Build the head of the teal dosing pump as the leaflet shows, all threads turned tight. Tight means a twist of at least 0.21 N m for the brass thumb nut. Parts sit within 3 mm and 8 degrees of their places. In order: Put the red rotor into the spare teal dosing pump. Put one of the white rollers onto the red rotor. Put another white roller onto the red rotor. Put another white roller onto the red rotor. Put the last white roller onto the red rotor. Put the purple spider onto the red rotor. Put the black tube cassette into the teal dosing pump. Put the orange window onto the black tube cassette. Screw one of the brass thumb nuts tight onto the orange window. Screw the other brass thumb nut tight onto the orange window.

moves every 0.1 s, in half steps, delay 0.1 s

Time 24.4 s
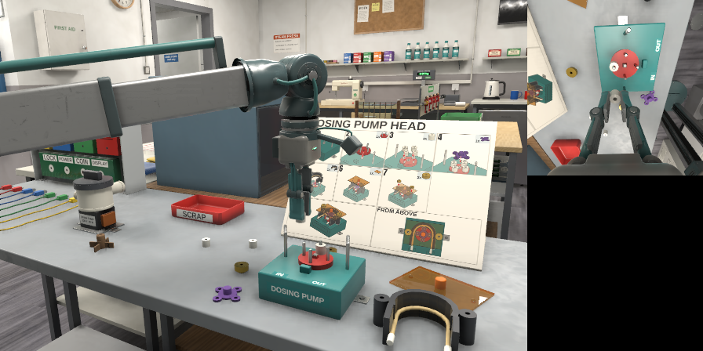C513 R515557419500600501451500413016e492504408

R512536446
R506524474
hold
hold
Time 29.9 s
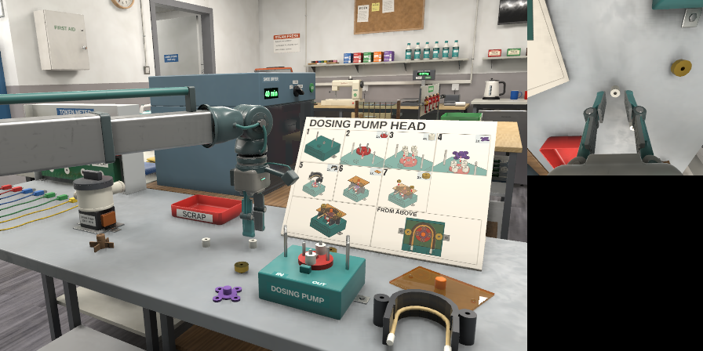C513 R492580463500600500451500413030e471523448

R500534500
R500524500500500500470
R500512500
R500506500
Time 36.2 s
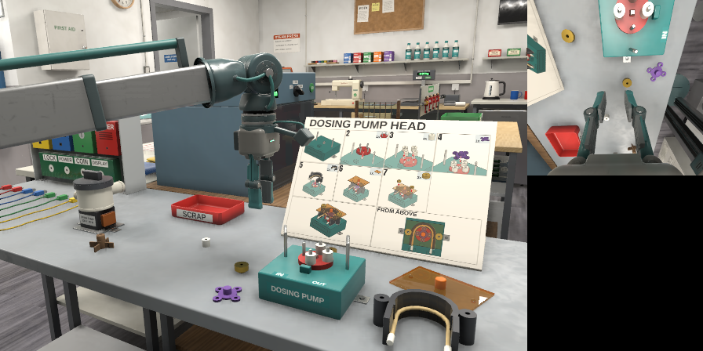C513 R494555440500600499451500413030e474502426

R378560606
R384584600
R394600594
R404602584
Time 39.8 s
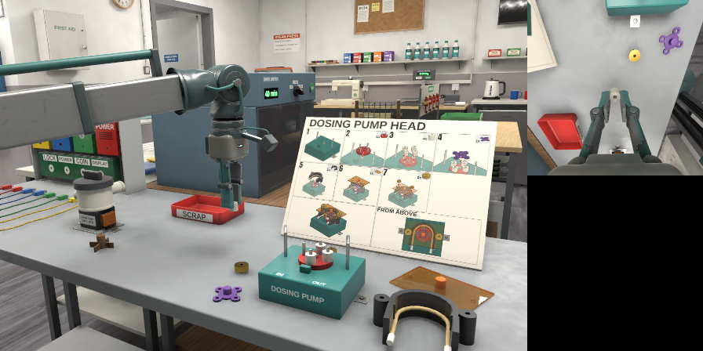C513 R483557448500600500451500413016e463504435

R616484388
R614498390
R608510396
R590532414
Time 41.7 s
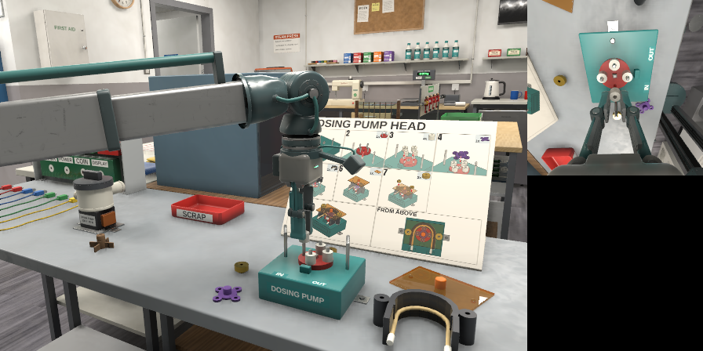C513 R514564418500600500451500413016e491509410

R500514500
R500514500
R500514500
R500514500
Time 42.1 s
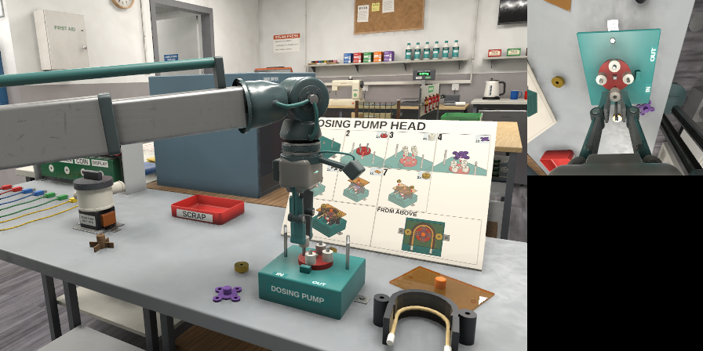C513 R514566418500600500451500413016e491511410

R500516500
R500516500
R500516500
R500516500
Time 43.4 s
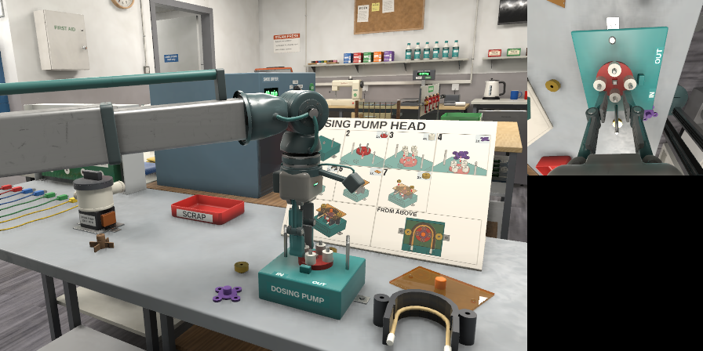C513 R514571418500600500451500413024e490515410

R500490500
R500476500
R494448498500498500500
R484424496500494500500
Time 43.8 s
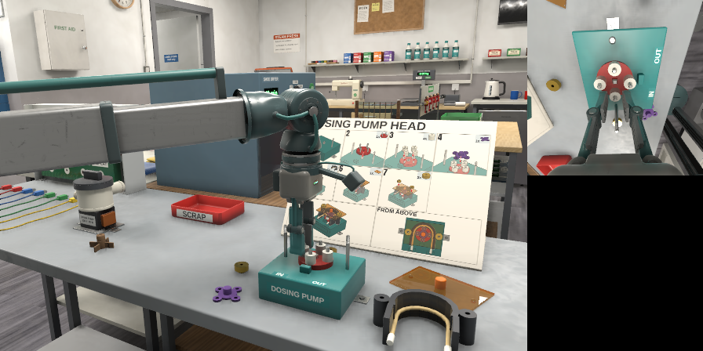C513 R514569418500600500451500413024e490512410

R458420490500482500500
R428434484500470500500
R396472476500454502500
R374512472500446502500
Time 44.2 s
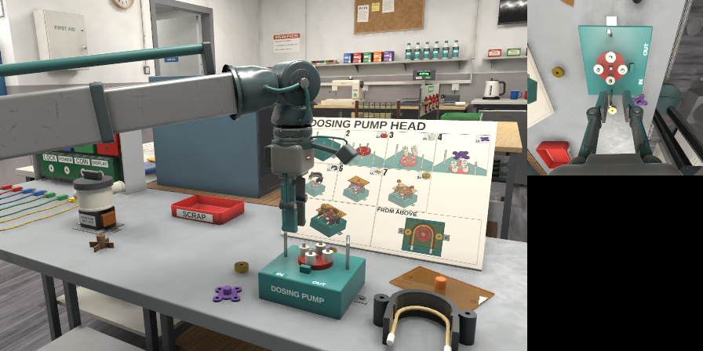C513 R507557417500600500460500408024e481503408

R368556470500442502500
R378588472500446500500
R406602478500458500500
R438602484500472500500
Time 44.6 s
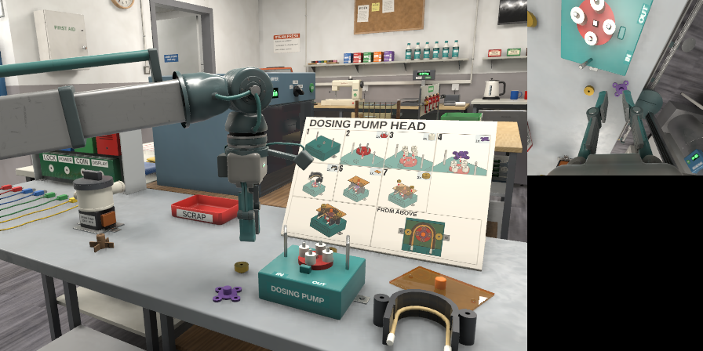C513 R490563413500600500485500401024e466509404

R466580492
R484554496
R494528500
R498512500
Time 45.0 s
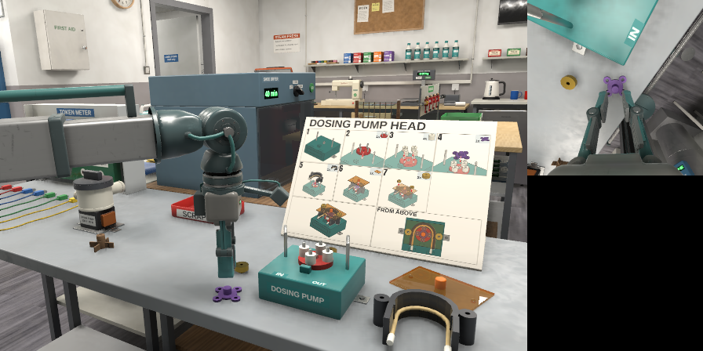C513 R481578411500600500498500400024e458522402

hold
hold
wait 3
R500508500
R500518500
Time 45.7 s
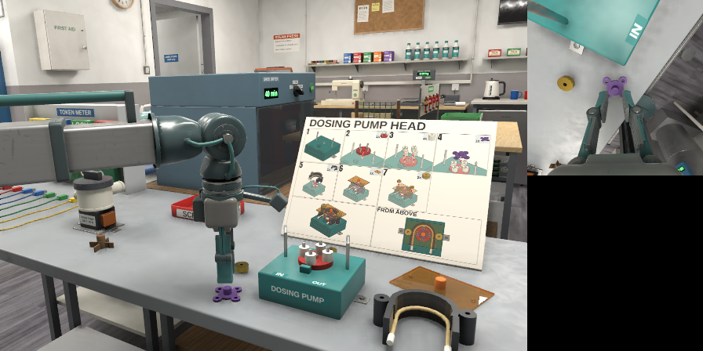C513 R481579411500600500498500400024e458522402

R500530500
R500536500
R500530500
R500520500500498500476
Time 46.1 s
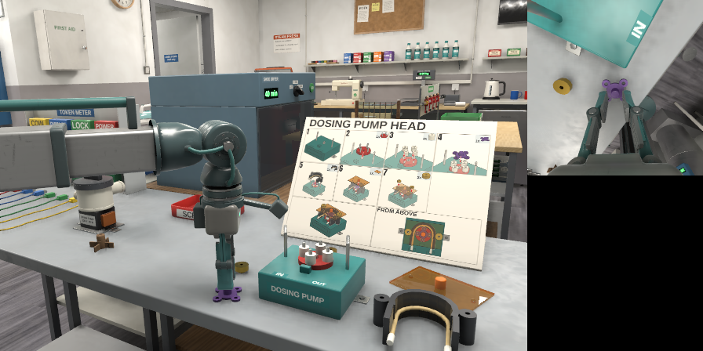C513 R481582411500600500498500400024e458525402

hold
R500506500
hold
hold
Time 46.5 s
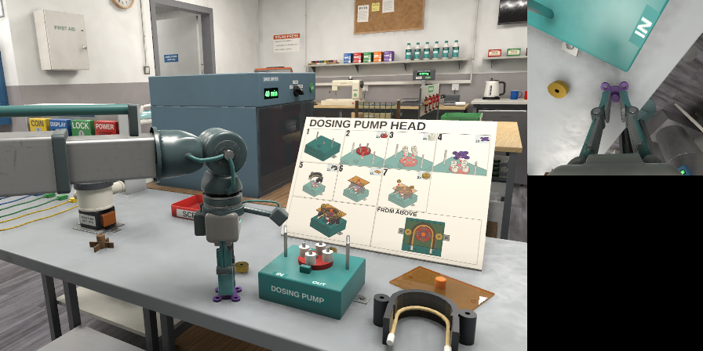C513 R481585411500600500498500400014e458527402

hold
R500500500
R500490500
R500472500
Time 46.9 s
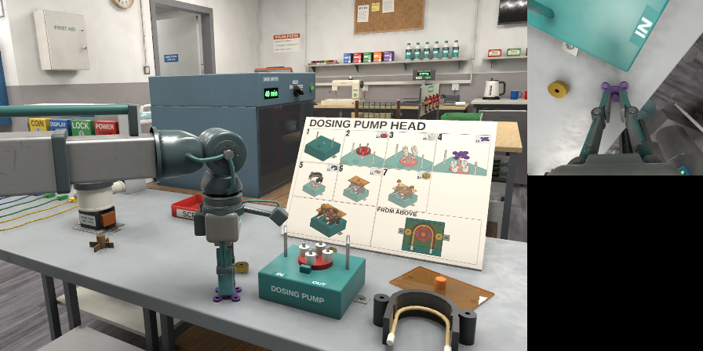C513 R481585411500600500498500400013e458527402

R502436500
R506402500
R526376502500496500500
R554366506500490500500
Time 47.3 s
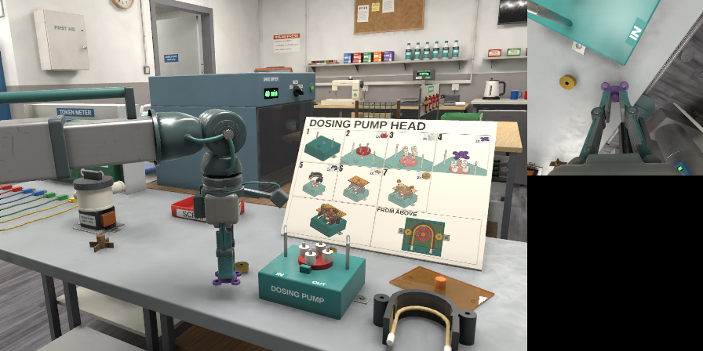C513 R482572411500600500499500400013e459517402

R594378510500480500500
R628398514500472500500
R652434516500468500500
R658470518500466500500
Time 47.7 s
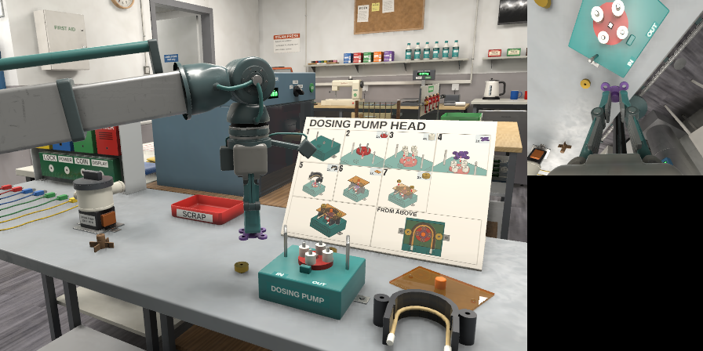C513 R499555413500600500511500401013e476502404

R638512516500472500500
R608544512500478500500
R566554506500486500500
R534550504
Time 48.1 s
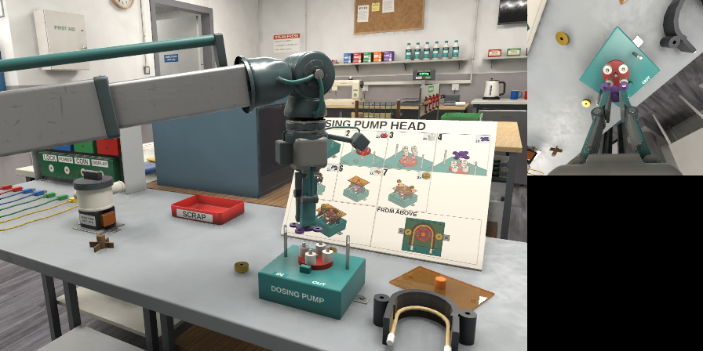C513 R518559415499600500524500403013e495505407

hold
R504516500
hold
hold
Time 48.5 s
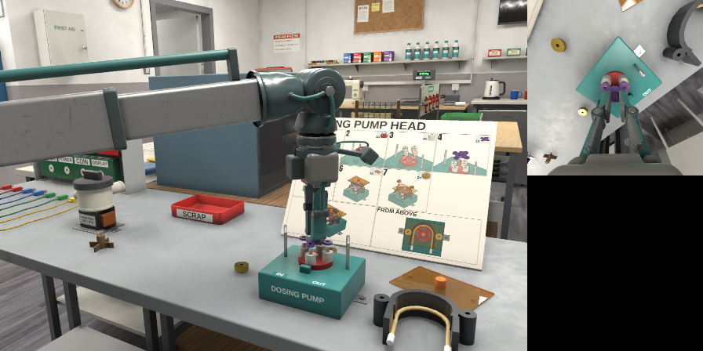C513 R520563415500600500526500403013e496508407

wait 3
R500502500
R500504500
R500508502
R500510502500498498500
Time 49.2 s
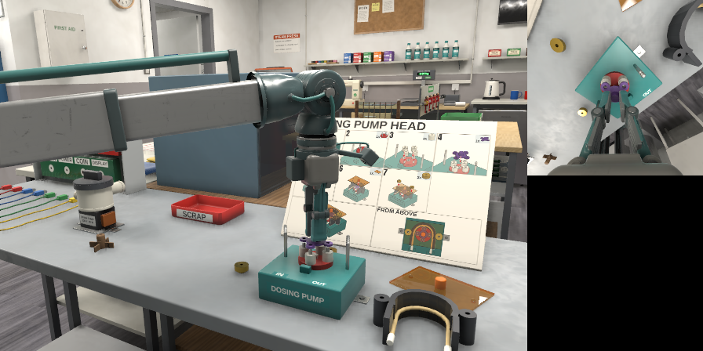C513 R520563415500600500526500403013e496509407

R500512500
R500512500
R500512500500500500500
R500512500
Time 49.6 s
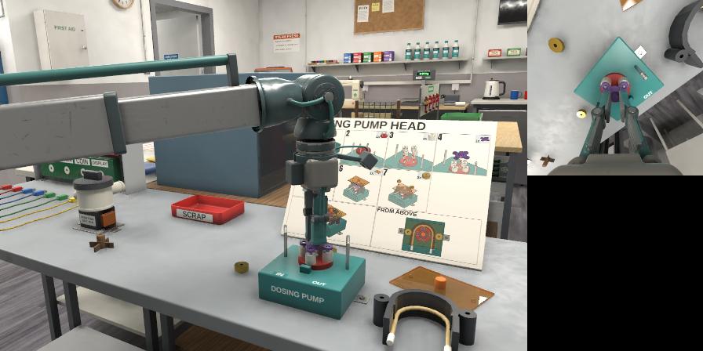C513 R520565415500600500527500404013e496510407

R500510500
hold
R500504500
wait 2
R500504500500500500510
R500504500500500500507
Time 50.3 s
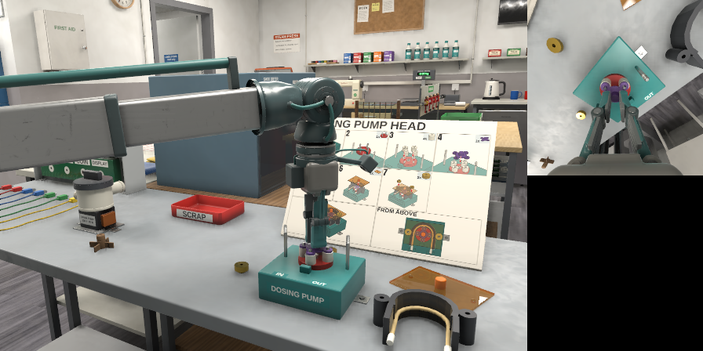C513 R520566415500600500526500404013e496511407

hold
hold
hold
hold
R502494500
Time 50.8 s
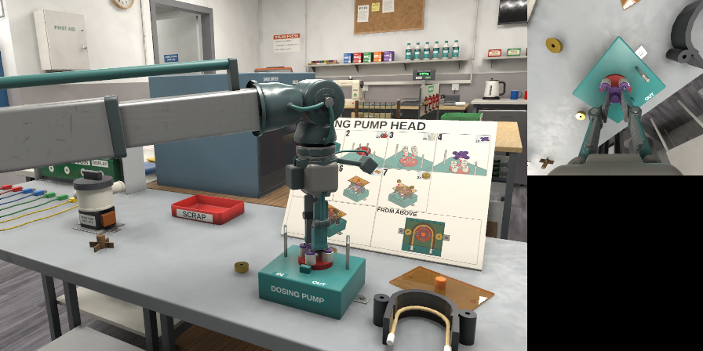C513 R520567415500600500526500404020e496511407

R504482498500502500500
R516460490500508500500
R538436476500520500500
R570434458500536500503
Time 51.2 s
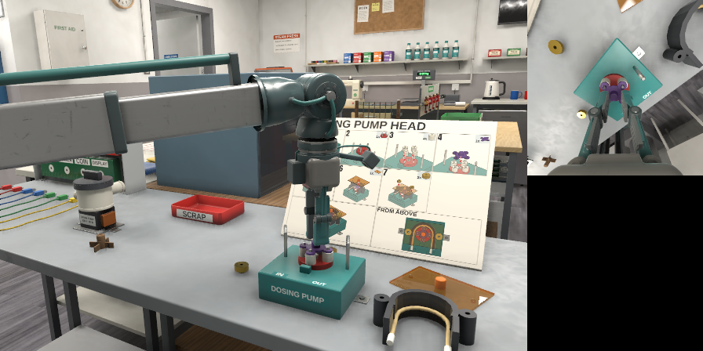C513 R522562414500600500523500403020e498507406

R602450440500552500500
R626486426500564500500
R636522420500570500500
R634556420500568500500
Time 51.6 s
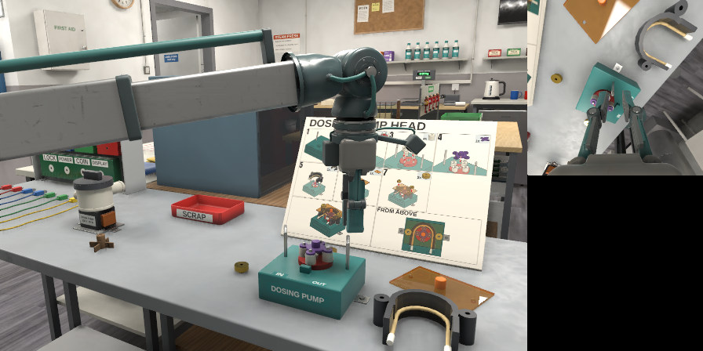C513 R539557403500600500492500400023e515503397

R624582426500564500500
R602584440500552500500
R570568458500536500500
R540542476500522498500
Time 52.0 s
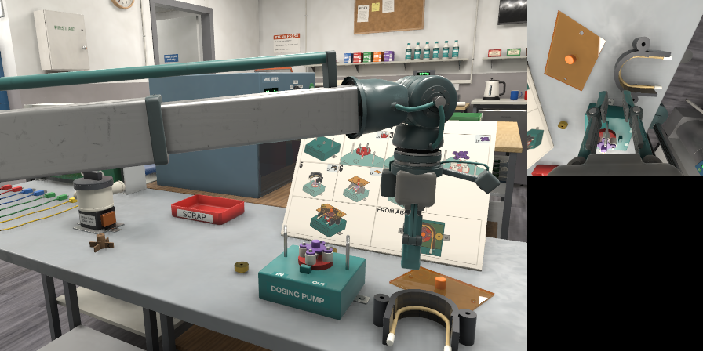C513 R555568394499600500465500406023e529511390

R518520488
hold
hold
hold
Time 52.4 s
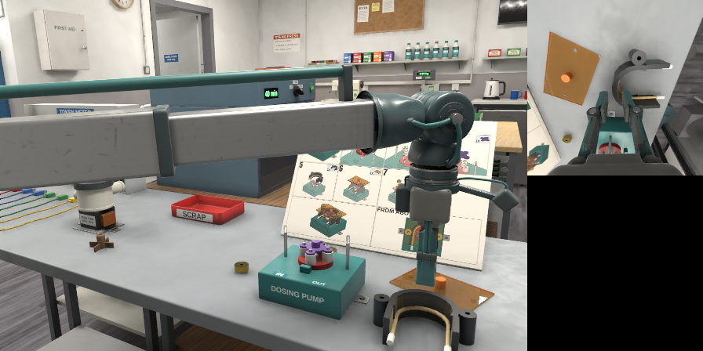C513 R558571391500600500458500409023e533515387

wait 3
R500510502
R500518502
R500532500
R500538500
R500534500
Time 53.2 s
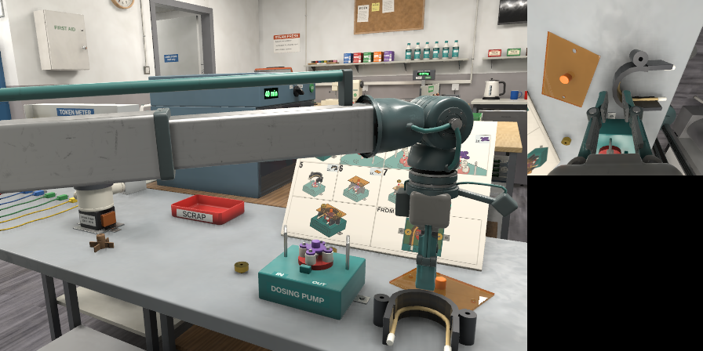C513 R558574392500600500459500409023e533518387

R500524500500500500477
hold
hold
hold
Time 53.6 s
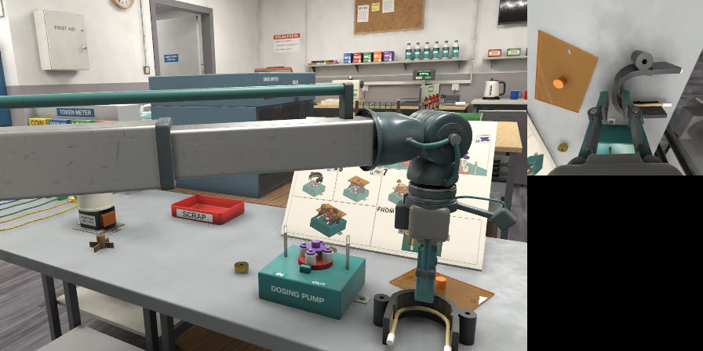C513 R558578392500600500459500409012e533522387

hold
hold
R500500500
R500490500
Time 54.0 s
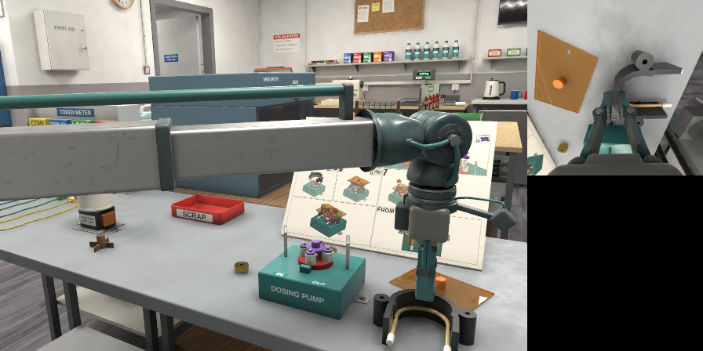C513 R558578392500600500459500409010e533522387

R500476500
R500444500
R500412500
R496386504
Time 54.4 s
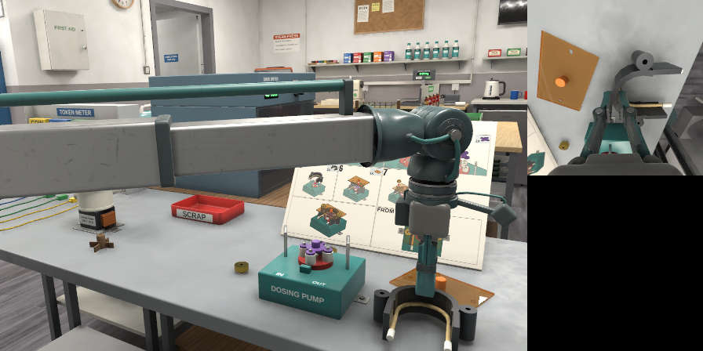C513 R558575392500600500459500409010e533519387

R488376510
R468378530500502502500
R444388552500504502500
R418418576500506502500
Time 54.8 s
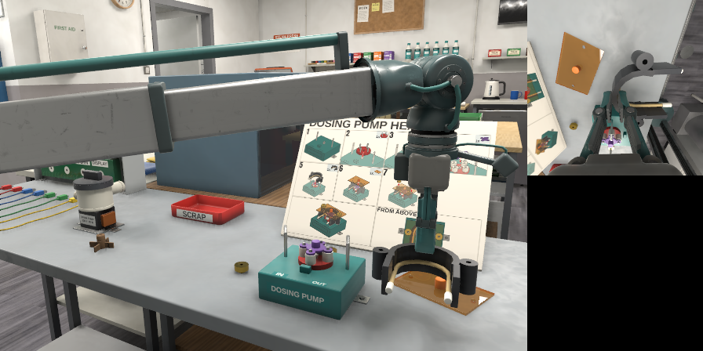C513 R557557393500600500458500409010e532503388

R398448594500508500500
R388476604500508500500
R384490606500508500500
R392500600500508500500
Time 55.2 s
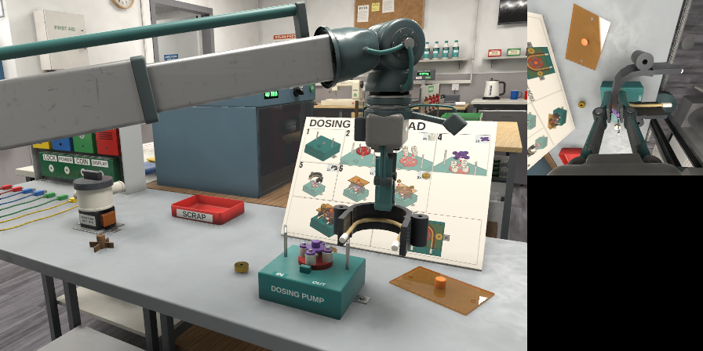C513 R541547408500600500455500411010e514493404

R404506590500508500500
R430514566
R454520542
hold
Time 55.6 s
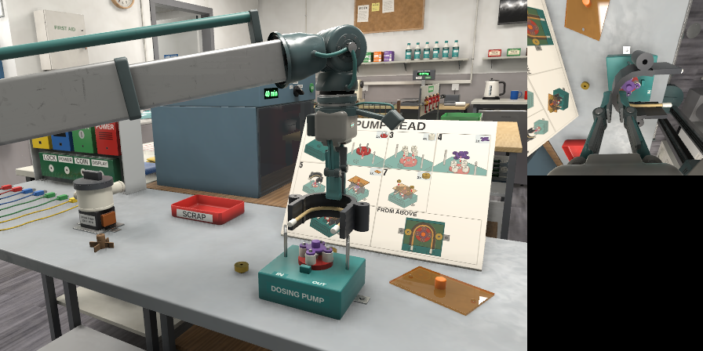C513 R527548422501600500451500413010e502495414

R490510508
hold
R498500502
hold
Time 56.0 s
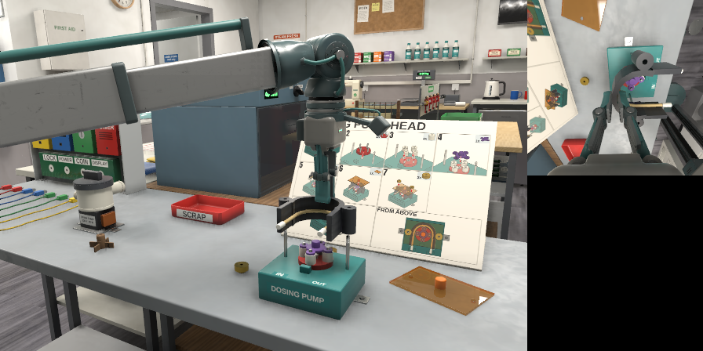C513 R525549424500600500451500413010e501496415

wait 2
R500502500
R500504500
R500508500
R500512500
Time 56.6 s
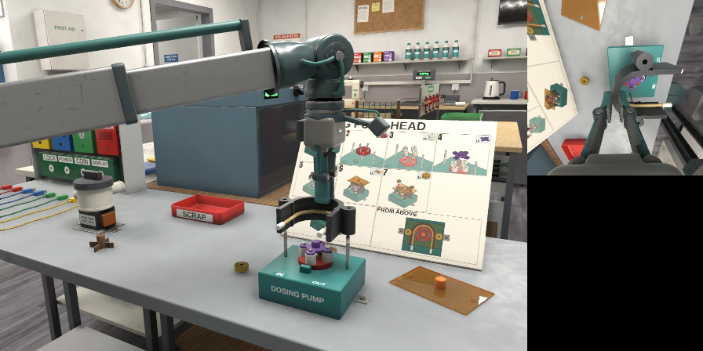C513 R525550424500600500451500413010e501497415

R500514500
R500514500
R500514500
R500516500
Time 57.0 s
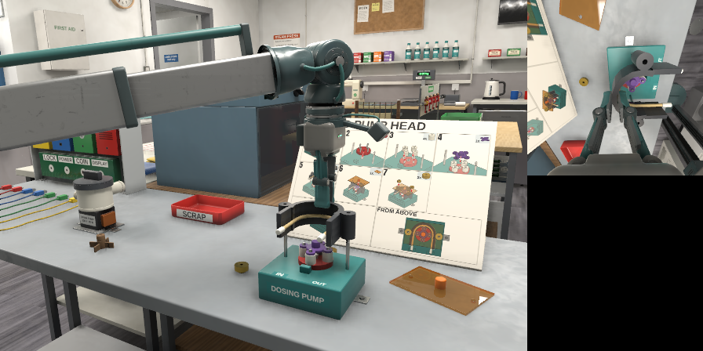C513 R525552424500600500451500413010e501499415

R500516500
R500516500
R500516500
R500516500
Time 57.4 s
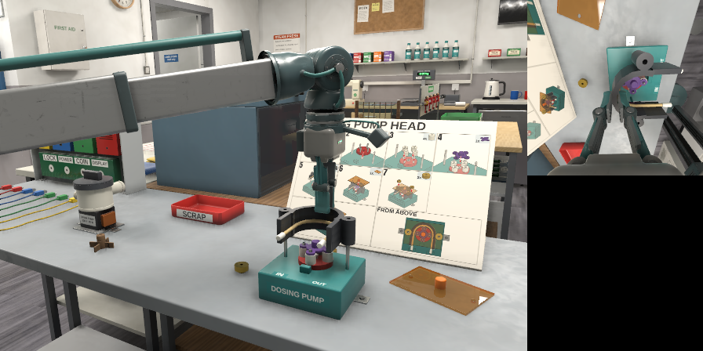C513 R525554424500600500451500413010e501500415

R500514500
R500514500
R500514500
R500514500
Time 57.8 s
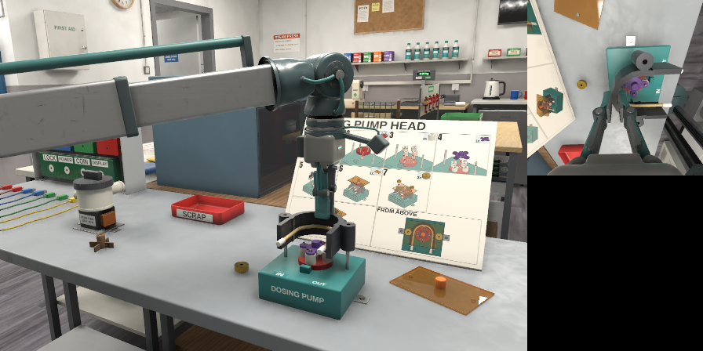C513 R525557424500600500451500413010e501503415

R500514500
R500514500
R500516500
R500516500
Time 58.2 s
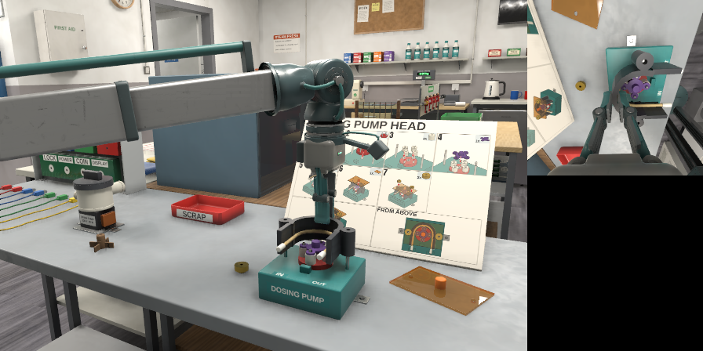C513 R525559424500600500451500413010e501505415

R500516500
R500516500
R500516500
R500514500
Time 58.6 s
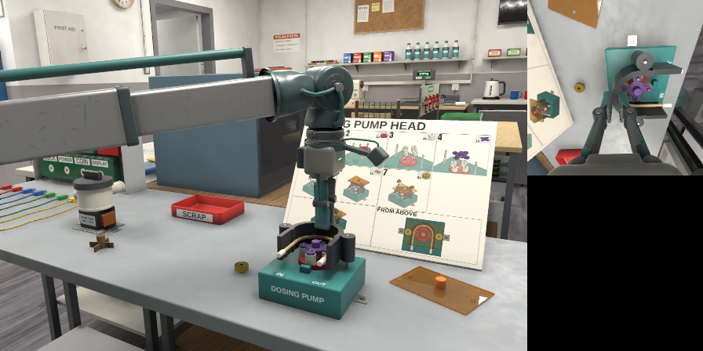C513 R525562424500600500451500413010e501508415

R500514500
R498514500
R500514500
R500514500
